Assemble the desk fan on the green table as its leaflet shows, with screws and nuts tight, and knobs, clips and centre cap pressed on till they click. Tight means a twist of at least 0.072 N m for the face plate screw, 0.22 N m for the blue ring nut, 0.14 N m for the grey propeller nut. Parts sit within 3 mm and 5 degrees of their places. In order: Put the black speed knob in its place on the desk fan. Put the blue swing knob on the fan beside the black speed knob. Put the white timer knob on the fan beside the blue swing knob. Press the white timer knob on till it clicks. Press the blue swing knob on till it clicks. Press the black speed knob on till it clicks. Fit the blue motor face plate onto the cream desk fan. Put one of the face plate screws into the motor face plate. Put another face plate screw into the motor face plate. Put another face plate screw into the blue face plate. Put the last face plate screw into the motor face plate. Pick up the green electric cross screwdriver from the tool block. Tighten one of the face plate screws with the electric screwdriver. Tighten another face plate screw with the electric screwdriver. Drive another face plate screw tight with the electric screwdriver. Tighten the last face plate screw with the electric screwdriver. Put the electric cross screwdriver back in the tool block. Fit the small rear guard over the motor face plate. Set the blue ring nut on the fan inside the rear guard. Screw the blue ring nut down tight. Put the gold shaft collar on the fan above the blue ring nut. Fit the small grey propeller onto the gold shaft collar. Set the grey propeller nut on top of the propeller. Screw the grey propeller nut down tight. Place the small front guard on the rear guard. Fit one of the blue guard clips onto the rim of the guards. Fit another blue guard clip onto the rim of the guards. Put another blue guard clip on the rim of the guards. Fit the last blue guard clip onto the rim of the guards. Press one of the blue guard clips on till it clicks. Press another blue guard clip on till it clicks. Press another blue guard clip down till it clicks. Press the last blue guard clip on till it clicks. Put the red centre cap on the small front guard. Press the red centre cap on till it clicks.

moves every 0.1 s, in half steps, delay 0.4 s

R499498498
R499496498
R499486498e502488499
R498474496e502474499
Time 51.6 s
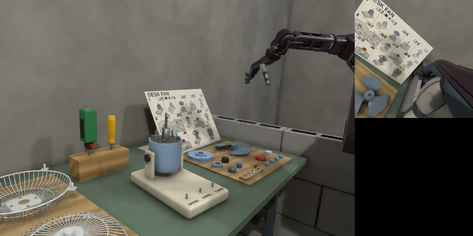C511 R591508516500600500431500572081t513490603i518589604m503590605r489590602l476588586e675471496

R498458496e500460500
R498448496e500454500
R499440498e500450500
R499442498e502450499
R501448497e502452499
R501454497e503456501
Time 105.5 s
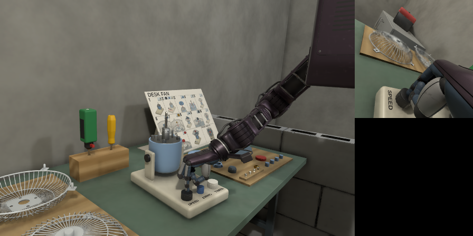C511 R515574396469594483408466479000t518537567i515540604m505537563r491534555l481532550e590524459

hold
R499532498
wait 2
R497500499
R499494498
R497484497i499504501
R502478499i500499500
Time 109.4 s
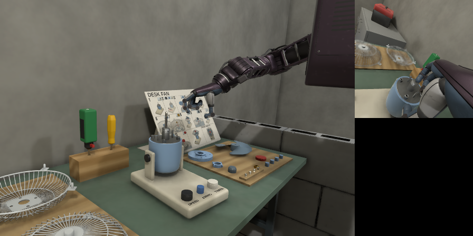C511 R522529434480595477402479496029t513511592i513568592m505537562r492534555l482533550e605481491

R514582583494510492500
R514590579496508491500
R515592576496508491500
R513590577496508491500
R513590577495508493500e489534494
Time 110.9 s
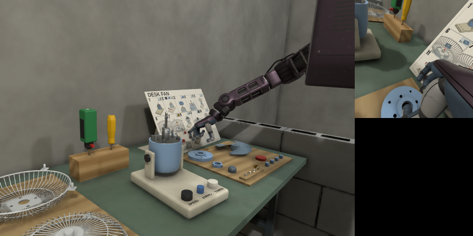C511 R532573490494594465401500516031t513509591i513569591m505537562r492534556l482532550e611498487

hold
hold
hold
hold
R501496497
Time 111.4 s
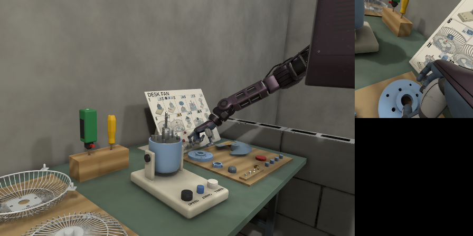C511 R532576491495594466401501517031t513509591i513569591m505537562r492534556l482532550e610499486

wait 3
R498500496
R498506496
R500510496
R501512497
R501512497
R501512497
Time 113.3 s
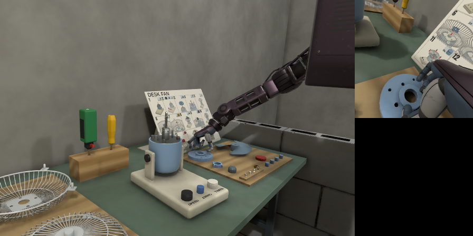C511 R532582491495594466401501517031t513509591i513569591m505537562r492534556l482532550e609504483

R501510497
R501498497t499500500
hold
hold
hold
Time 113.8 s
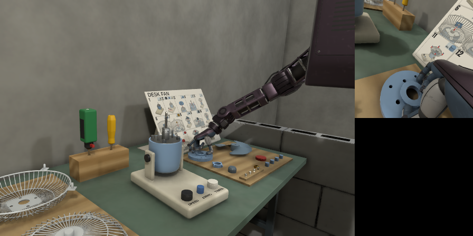C511 R532585491495594466402501517031t514509591i513569591m505537562r492534556l482532550e607506482

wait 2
Rt500504500i500495501
Rt500505500
hold
Rt501505500i501495500
Rt500500499i500499499
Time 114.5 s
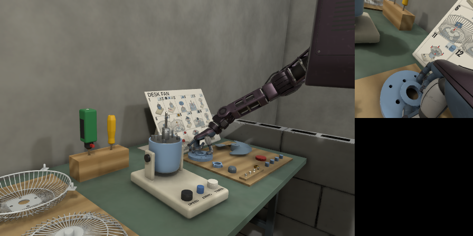C511 R532584491495594466401501517031t513509591i513569591m505537562r492534556l482532550e608506482

Rt501503499i501495498m500500499r500500499
Rt500507498i501492497m500500497r500500497l501500498
Rt501511498i502490497
Rm500500497
Ri502490497m500500497r500500498l501500498
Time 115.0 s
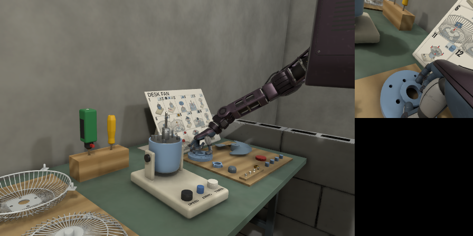C511 R532584491495594466401501517025t513513591i513564592m505537562r492534556l482532550e608506482

Rt501511498i501489497r500500498
Rm500500497r500500498l500500498
Rr500500498l500500498
hold
Rt501511497m500500498r500500498l500501498
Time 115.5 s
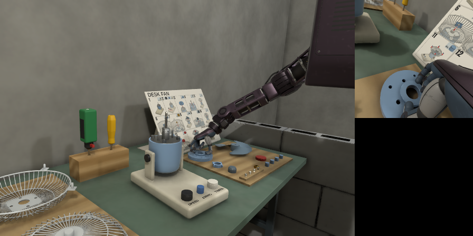C511 R532584491495594466401501517023t513514591i514563591m505537558r492534552l483532547e608506482

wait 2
R499478498m500501498r500501498l500501499
R498454494
R492426486
R486414471
R478406459e508418534
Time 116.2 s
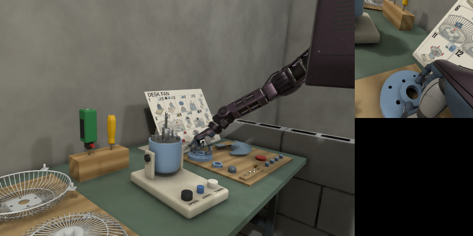C511 R532584491495594466401501517023t513514591i514563591m505537554r492534549l482533544e608506482

R475408452e495416528
R472410449498502501500r500501499l500501499
R471412447
R471410447
R473412446
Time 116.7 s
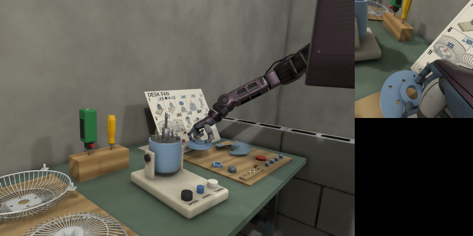C511 R529567486495594467401500517024t513514591i514563591m505538553r492534548l482534543e610489490

R473412446
R471412447500502500500e481448502
R469416443
R467420438500502500500
R462430431
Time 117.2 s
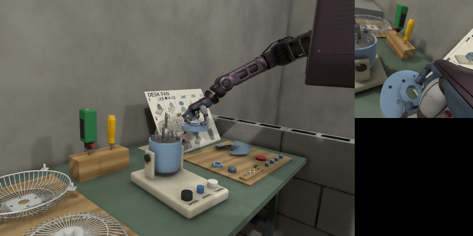C511 R523546474494594466402500518024t513514591i514563591m505538553r492535547l482535542e607474492

R457438425
R454454417499502498500
R450464413e432486477
R451478410500502500500e427492472
R451484410
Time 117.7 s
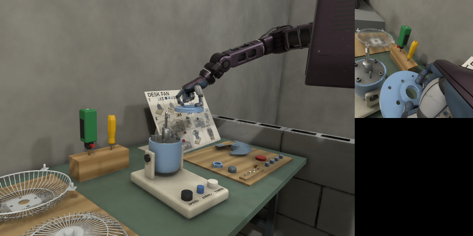C511 R515528460493594466402500519023t513515591i513563592m505538553r492535547l482535542e600465491

R454488417501502502500
R461492428
R474506450500502500500
R486516471
R495516489
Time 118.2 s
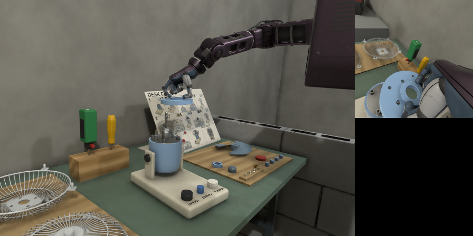C511 R503521440493594466402501521023t513515591i513563592m505538553r492535547l482535542e583464485

hold
hold
hold
R501504497504510505500
R499510498506520508500
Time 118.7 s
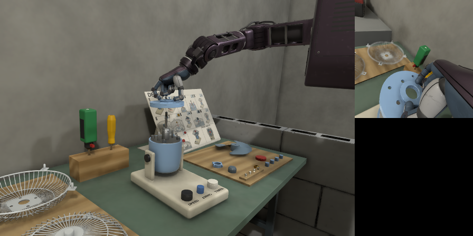C511 R498523432493594466402501522023t513515591i513563592m505538553r492535547l482535542e577467481

R500526496506520508500
R500544496e496534495
R500556496
R499556498
R501548497
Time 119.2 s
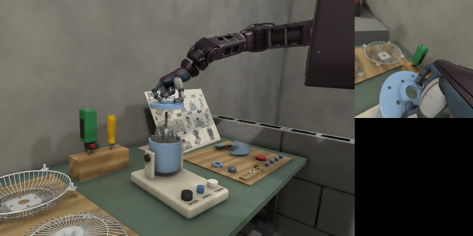C511 R498524432488594469404497529023t513515591i513563592m505538553r492535547l482535542e577470481

R501536497
R501518497
hold
R499500498
hold
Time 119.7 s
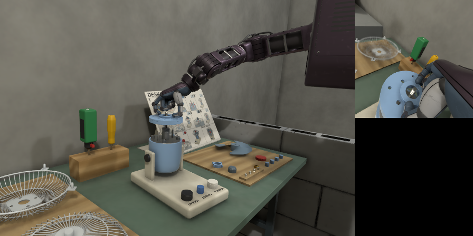C511 R498536432486595471405496532023t513515591i513563592m505538553r492535547l482535542e577479480

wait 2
R501500497
R501504497
R501508497502502499500
R499510498
R499510498
R501512497
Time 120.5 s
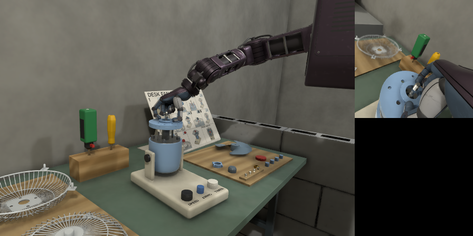C511 R498538432486594471405496532023t513515591i513563592m505538553r492535547l482535542e577480480

R501512497
R501510497
R500510496
R500510496
R500512496
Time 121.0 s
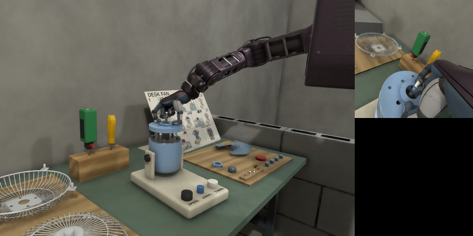C511 R498541432486595471405496532023t513515591i513563592m505538553r492535547l482535542e577482479

R499510498
R499510498
R499510498
R501512497
R501512497
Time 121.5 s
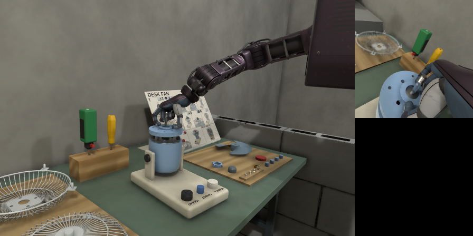C511 R498544432486595471405496532023t513515591i513563592m505538553r492535547l482535542e576484479

R501512497
R499510498e497500497
R499510498t501509498i501491498r499501500
R499508498t501505499i501494499
R501508497t501504499i501496499
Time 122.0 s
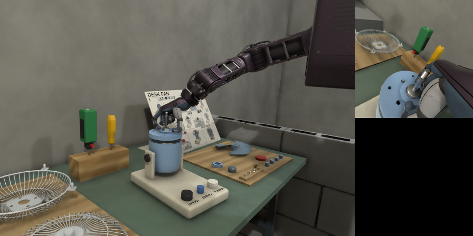C511 R498547432486595471405496532023t513515591i513563592m505538553r492535547l482535542e577486478

Rl500500501
Rt501505498i501495498
Rt501506498i501494498
Rt501507498i501492498
Rt501508498i501491498
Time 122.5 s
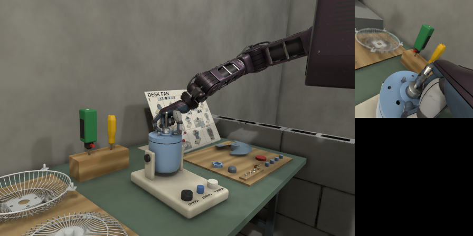C511 R498548432486595471405495532023t513515591i514563592m505538553r491536547l481535543e576486478

Rt500506498i500493498
Rt500502500i500498500
Rt500499500i500501500
Rt499497500i500503500
Rt498495501i500506500
hold
Rt499496501i500503500
Rt500496501
Rt500496501
hold
Rt500496500
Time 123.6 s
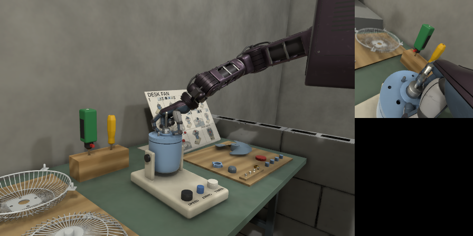C511 R498548432486595471405496532030t512511591i514569591m505538553r491536547l481535543e576486478

hold
R500500496
R500486496
R500466496t500498500
R499440498t500501500m500499502r500500501l500500501
R501424497t500502500i499501500m500500505r500498503l500499503
R501424497m500500505r500499503l501498505e501442513
R501432497m500500505r500499505l501499503
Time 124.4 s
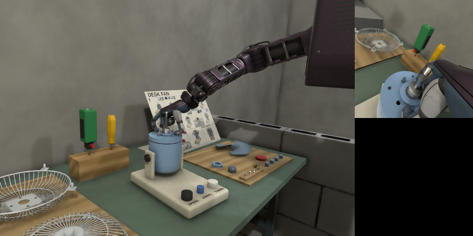C511 R498546432486595471406496532034t513507591i514569591m505538553r491536547l481535543e576485478

R499448498m500500505
R499462498m500499504l500500501
R501478497r500500502
Rl500500501
Rm500500501l500500501
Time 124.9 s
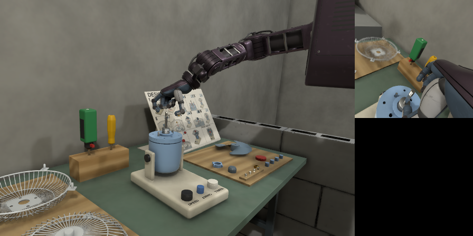C511 R498530432486595471406496533032t513509591i513570591m505537559r491535552l482534547e576474481

Rr500500501
hold
R509502501502498499500t501510499i501488500r500499501l501499501
R529504507504498498500t501512499
R560506518507496497500t501510499i501488500
R587510526512494497500t501508500e563492536
R607516531514492496500t501505500i501495500e577492539
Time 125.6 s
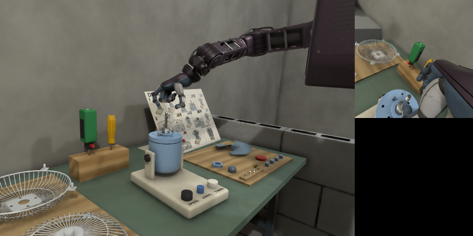C511 R498527432486595471405496532032t513509591i513570591m505536562r491534555l481534549e577472481

R614518534513492495500t501504500i501496500e585492536
R614524534515492494500t500499500i500498500
R613532535515492494500t499496499i500497499m500500498r500500499l500500499
R611542531515492494500t500502500i500499500m501500500r501500500l500500501
R607548531513492495500t500501499i500498499m500500499l501500500
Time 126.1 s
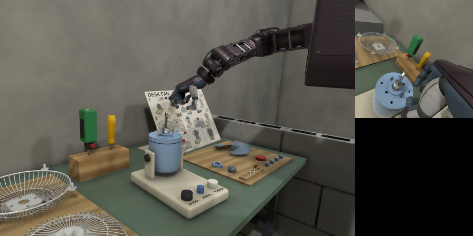C511 R516530438489597478404495528010t514523591i515555592m505536562r491534555l482533550e592471489

R602558530513492495500m500500499r500500499l500500499e595522508
R598568530513492495500t500499500i500499500m500500501r499500500l500501500
R592576526513494495500t500501500i500499500m499500500r500500499l500500499
R587582526513494495500t500503501i500501501m500500501r500500501l500500501
R584584525511494495500t500501500i500499500r500501500l501500500
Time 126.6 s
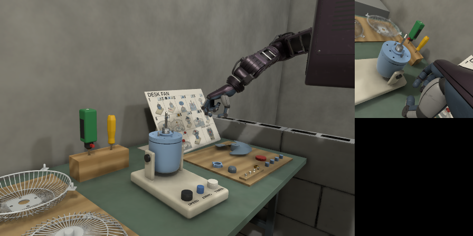C511 R542539447493599489402496521008t514524590i515552591m505536562r492534555l482533550e615475493

R583586526511494495500t500502500i500501500r500500501l500500501
R583586526511494495500
R580582525512496497500i500501500
R573576523510496498500
R564568518507496497500
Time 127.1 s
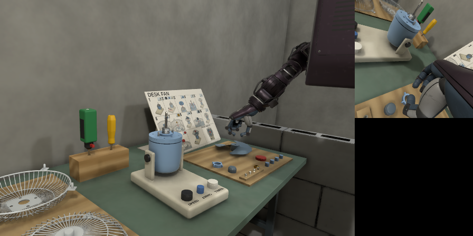C511 R563557454497600498401498516007t514525590i515552591m505536562r492534555l482533550e634483491

R544556512506496498500
R523546508
R505532502
R500516500
hold
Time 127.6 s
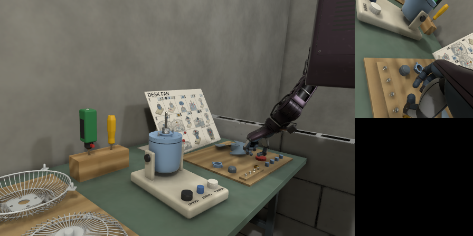C511 R581576460500600506401499512006t514526590i515553591m505536562r492534555l482533550e644488486

hold
R499500498
R499504498
R498508501
R498512501
R498512501
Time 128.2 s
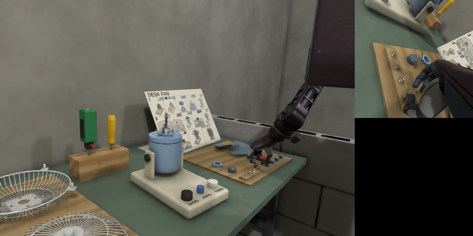C511 R583581460500600507401499511006t514526590i515553591m505536562r492534555l482533550e644491486

R500512500
R500512500
R500512500
R500512500
R500514500
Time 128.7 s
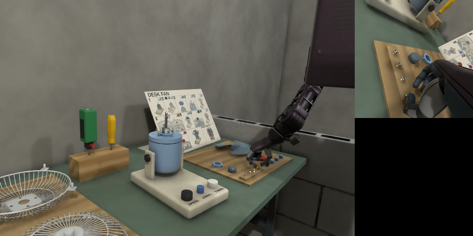C511 R583583461500600507401499511006t514526590i515553591m505536562r492534555l482533550e643492485

R499510498
R497506499
R499498498
hold
Ri499501501
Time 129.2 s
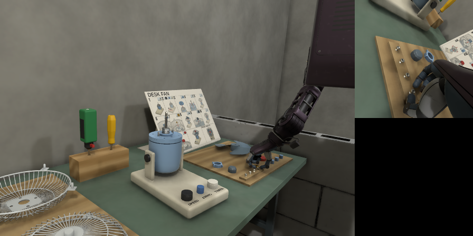C511 R583586461500600507401499511006t514526590i515553591m505536562r492534555l482533550e642494485

hold
hold
hold
R496500502
hold
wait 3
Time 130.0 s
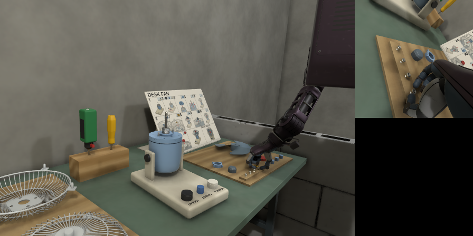C511 R583586461500600507401499511006t514526590i515553592m505536562r492534555l482533550e642494485

hold
hold
R497502499
hold
Ri500500501
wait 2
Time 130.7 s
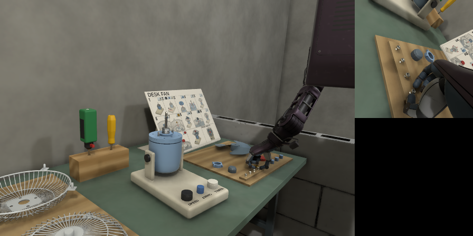C511 R583586461500600507401499511006t514526590i515553591m505536562r492534555l482533550e642494485

R500500500
R502498499
Ri499502501
hold
hold
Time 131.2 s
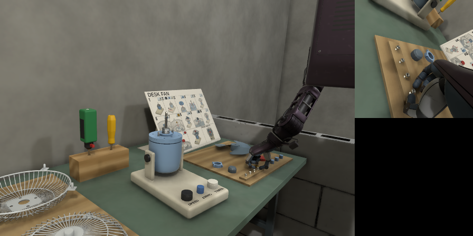C511 R582586461500600507401499511006t514526590i515552591m505536562r492534555l482533550e642494485

Rt500504500i500495500
hold
Rt500504500i501494499
Rt500503500i501494499
Rt500498500i500499499
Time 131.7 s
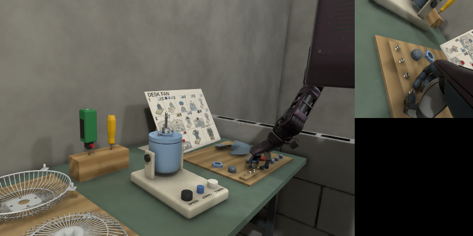C511 R583586461500600507401499511006t514526590i515553592m505536562r492534555l482533550e643494485

Rt500499499i500499499m500500499r500500499l500500499
Rt501500499m500500498r500500498l500500498
Rt501502499i500498500
Rm500500498r500501498
R499498498
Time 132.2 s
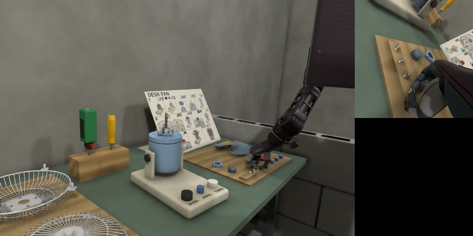C511 R583586461500600507401499511001t514529591i515548592m505536562r492534555l482533550e643494485

R499494498
Rl501500499
Rt500502499
hold
hold
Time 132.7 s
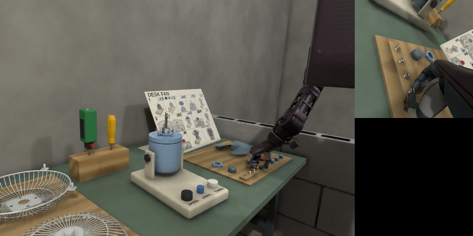C511 R583586461500600507401499511000t515529590i515547592m506536559r492534553l482533548e643494485

Rt500501500
R499502498t500499500i500499500
Rt500497500i500502500
R499502498t500495501i499504500
R497502499t500497500
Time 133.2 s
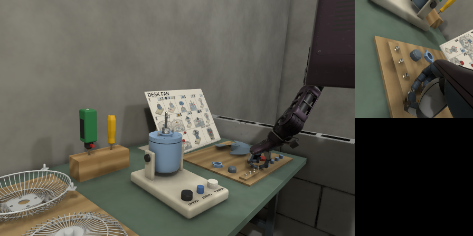C511 R583585461500600507401499511000t515529590i515547592m506536559r492535553l482533547e643493485

Rt500499500i499504500m500500501r500500501l500500501
R497502499t500501500m500500502
Rr500500502
Rl500500501
Ri500502500
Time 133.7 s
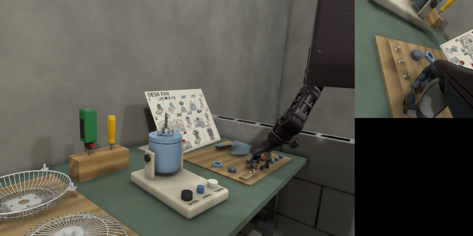C511 R583586461500600507401499511006t515525590i515551592m506536559r492535553l482533547e643494485

R499500498
hold
R499498494
hold
Rr500499500
Ri500499500m500500501l500500501
Rr500499501
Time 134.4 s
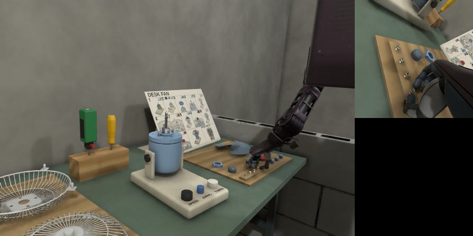C511 R583586461500600507401499511007t514526590i515554592m506536561r492534555l482533549e642494485

Rr500500501
Rt500504500i500495500
hold
Ri501495500
Rt500503500i501495500
Rt500499499i500499499
Ri500499499m500500499r500500499l500500499
Rm500500498r500500498l500500498
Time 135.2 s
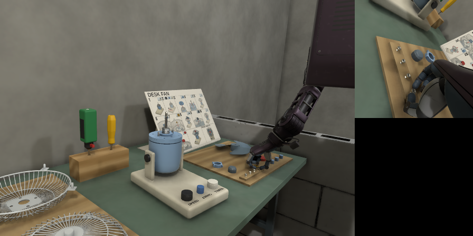C511 R583586461500600507401499511001t514529591i515549592m506536562r492534556l482533550e642494485

Rt500502499i500498499
Ri500498500m500500498r500500498
R499498498
R499494498
hold
